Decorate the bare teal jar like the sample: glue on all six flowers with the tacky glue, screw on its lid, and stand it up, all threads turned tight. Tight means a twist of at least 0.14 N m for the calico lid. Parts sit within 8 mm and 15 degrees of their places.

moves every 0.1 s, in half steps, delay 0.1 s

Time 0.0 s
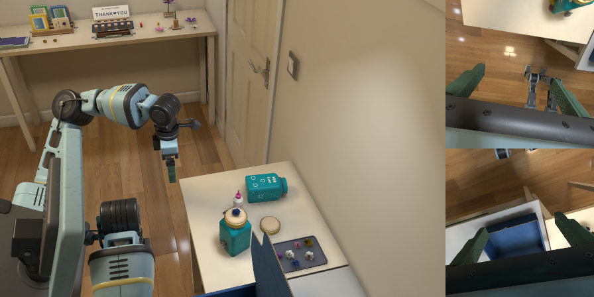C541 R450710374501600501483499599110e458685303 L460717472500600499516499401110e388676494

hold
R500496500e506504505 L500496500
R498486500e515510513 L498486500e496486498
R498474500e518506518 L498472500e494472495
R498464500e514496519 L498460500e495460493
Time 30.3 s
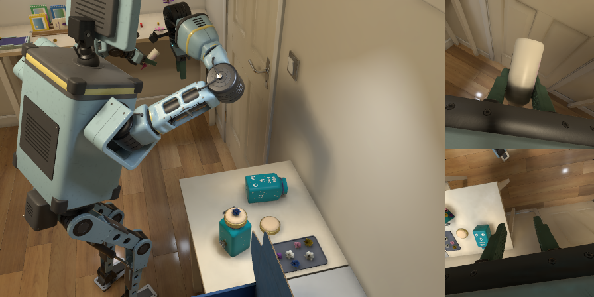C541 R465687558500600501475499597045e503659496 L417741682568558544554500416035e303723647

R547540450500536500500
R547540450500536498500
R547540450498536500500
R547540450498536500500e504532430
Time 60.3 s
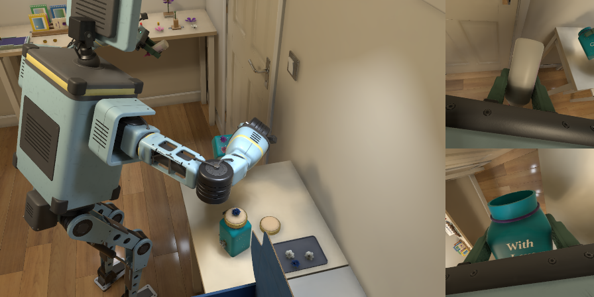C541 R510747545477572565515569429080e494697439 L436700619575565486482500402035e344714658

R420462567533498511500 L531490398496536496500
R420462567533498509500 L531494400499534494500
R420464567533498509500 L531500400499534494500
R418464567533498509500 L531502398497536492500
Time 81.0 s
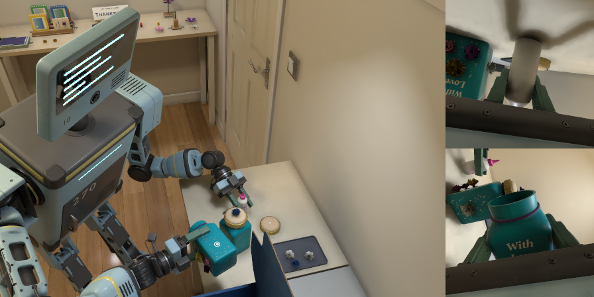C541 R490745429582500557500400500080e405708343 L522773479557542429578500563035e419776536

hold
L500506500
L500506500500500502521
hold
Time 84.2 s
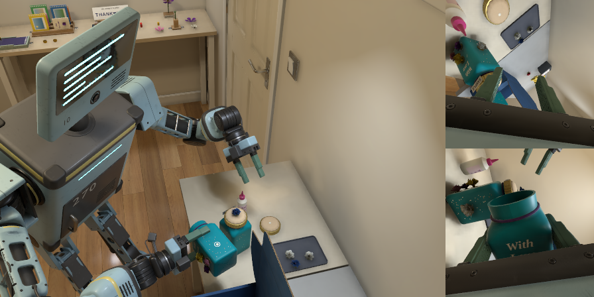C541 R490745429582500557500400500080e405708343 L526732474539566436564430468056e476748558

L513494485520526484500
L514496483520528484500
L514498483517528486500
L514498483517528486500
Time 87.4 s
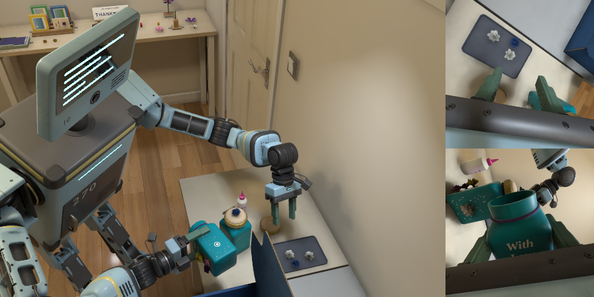C541 R490745429582500557500400500080e405708343 L549754446506591458410486458056e500728528

L514536483507536491500
L514538483507536491500
L512540483507534493500
L511542485507534493500
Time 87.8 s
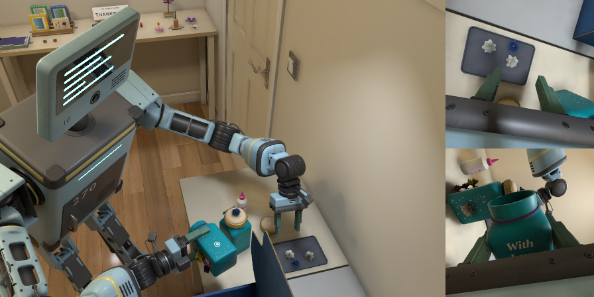C541 R490745429582500557500400500080e405708343 L552763442501593462402494483056e501727521

L513544485505536492500
L512546483505536492500
L509544485505534494500
L507526493502520496500
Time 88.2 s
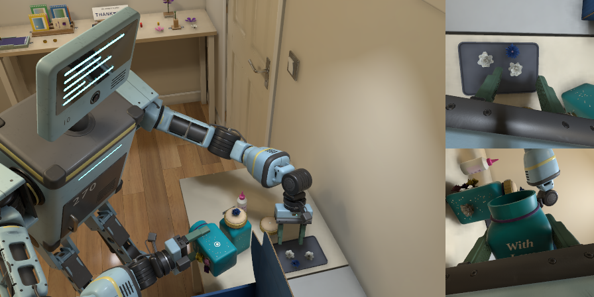C541 R490745429582500557500400500080e405708343 L554772439497594466400499506056e501726512

L502506498500506498500
hold
hold
L504532500500500500488
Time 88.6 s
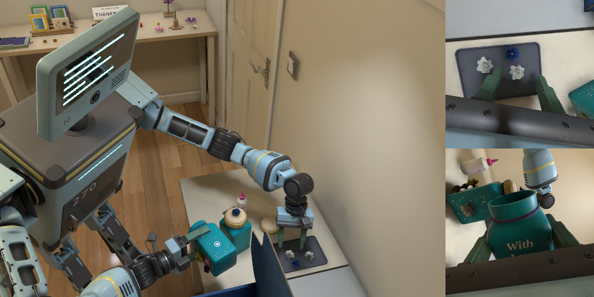C541 R490745429582500557500400500080e405708343 L555773438496594466400500509056e501726511

L506560499
L504556498
L502532500
L500514502
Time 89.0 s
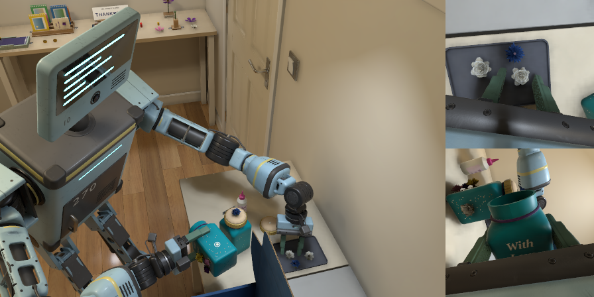C541 R490745429582500557500400500080e405708343 L556783438496594466400499509044e499728508

hold
hold
L500500500500500500482
hold
hold
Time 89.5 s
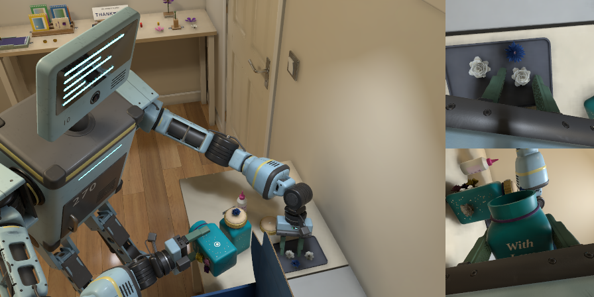C541 R490745429582500557500400500080e405708343 L556784438496594466400500509036e499729508

hold
L498494500
L498466498500498500500
L498436498
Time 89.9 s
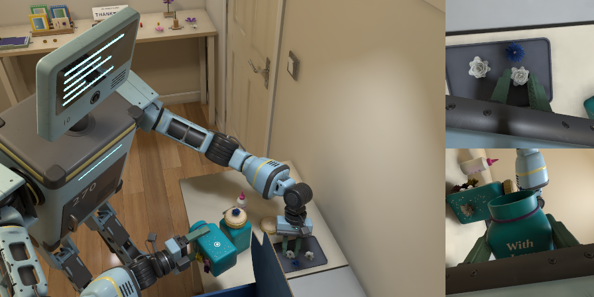C541 R490746429582500557500400500080e405708343 L555781438497594466400499509028e499728509

L494410495502494500500
L489398493502490500500e516466518
L487394493502490500500
L483396492502490500500
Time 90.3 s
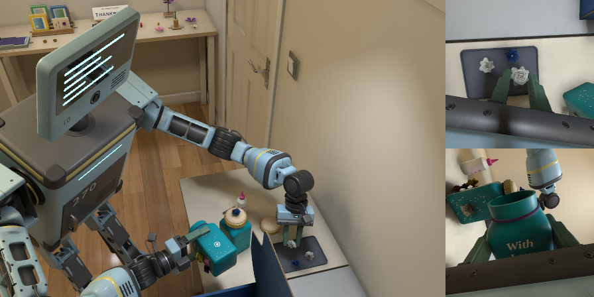C541 R490745429582500557500400500080e405708343 L554762437499594466400500503028e503721512

L479396490500488500500
L477398488500486500500
L473398486502486502500
L467400483502486502500
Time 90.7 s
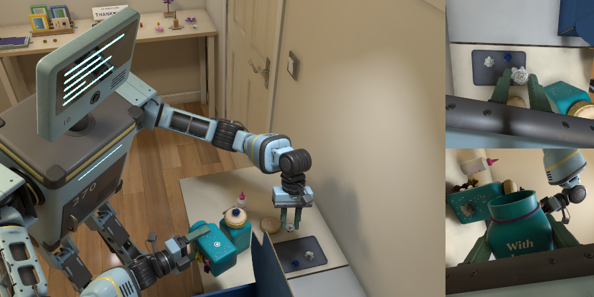C541 R490745429582500557500400500080e405708343 L549740435502594467400500494028e505714512

L461404482502484500500
L456406480502482500500e507450491
L448410475500480500500e510436499
L438420472500478500500e508430503
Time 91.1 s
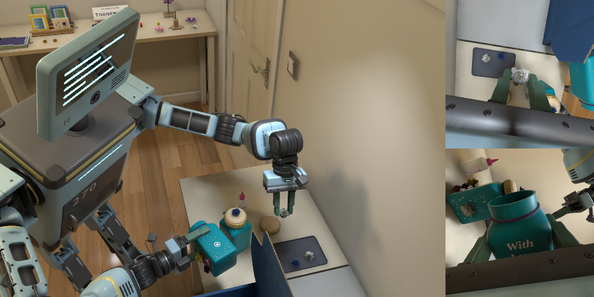C541 R490745429582500557500400500080e405708343 L540719431506595469402500481028e506703509

L426440469500474500500e504436502
L417456464500470500500e501448494
L411488462500470500500e499470486
L409514460500470498500e496486480
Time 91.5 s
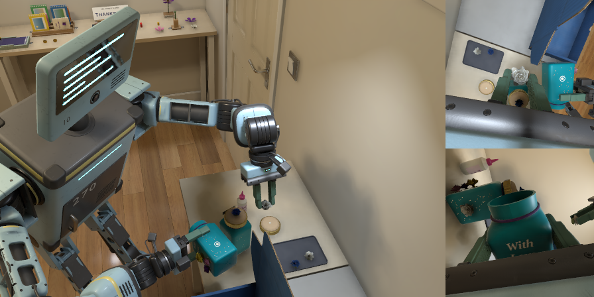C541 R490746429582500557500400500080e405708343 L520708423513595471409500459028e507692508

L413538464498470498500e496504478
L421556467498472500500
L430572472498476500500
L440568475498478500500
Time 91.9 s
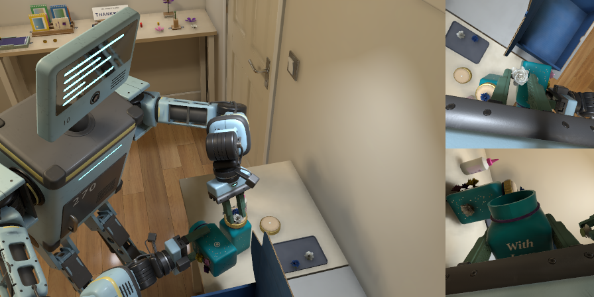C541 R490746429582500557500400500080e405708343 L504717417520594473418501443028e506696502

L463546485
L488514495500496500500
hold
hold
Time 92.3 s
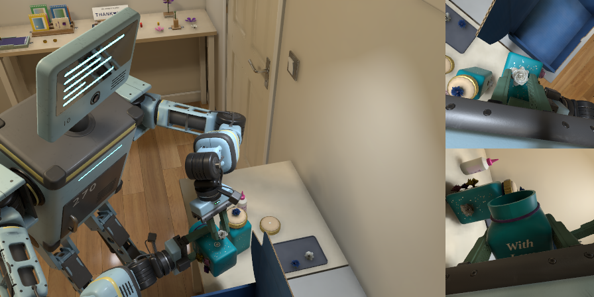C541 R490745429582500557500400500080e405708343 L497725415522594474423501436028e505699500

hold
L500500500
L496512500
L490532499
L488542499
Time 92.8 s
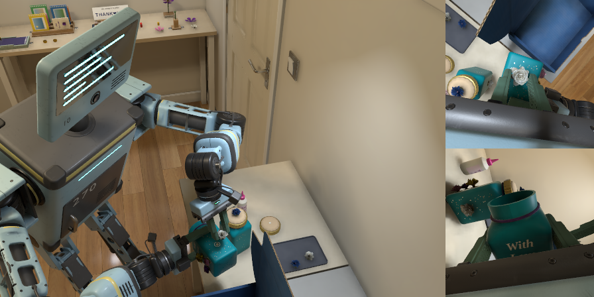C541 R490745429582500557500400500080e405708343 L496728415522594474423500436028e505701500

L490540499
L494530501
L496522502
L500512500
